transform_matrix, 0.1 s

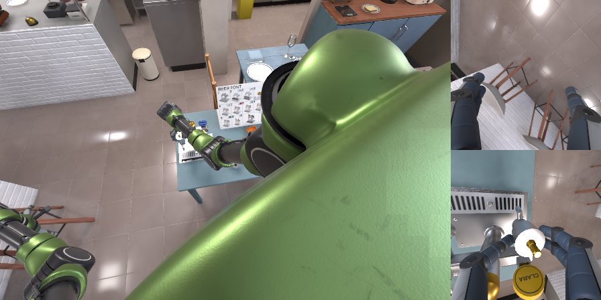R 620 -252 965, 14 23 -96, 48 83 27, 39, tips 0 -27 145, 12 29 147, -12 29 147. L 688 442 1044, 45 16 -88, -89 4 -45, 126, tips 0 75 145, 12 -74 147, -12 -74 147. Base. Head -48 63. Camera 79 -46 1816, 30 -34 -89, -74 -67 0
right matrix: -0.866 0.480 0.145 0.620 0.501 0.833 0.233 -0.252 -0.009 0.274 -0.962 0.965; gripper: 0.039; thumb: 0.000 -0.027 0.145; index: 0.012 0.029 0.147; middle: -0.012 0.029 0.147
left matrix: 0.039 -0.893 0.449 0.688 -0.986 0.039 0.163 0.442 -0.163 -0.449 -0.879 1.044; gripper: 0.126; thumb: 0.000 0.075 0.145; index: 0.012 -0.074 0.147; middle: -0.012 -0.074 0.147
base: 0.000 0.000 0.000
head: -0.834 1.100

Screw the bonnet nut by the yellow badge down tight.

right matrix: -0.489 0.835 0.251 0.619 0.872 0.471 0.131 -0.252 -0.009 0.282 -0.959 0.965; gripper: 0.024; thumb: 0.000 -0.008 0.138; index: 0.012 0.012 0.142; middle: -0.012 0.011 0.142
left matrix: 0.039 -0.893 0.449 0.688 -0.986 0.039 0.163 0.442 -0.163 -0.449 -0.878 1.044
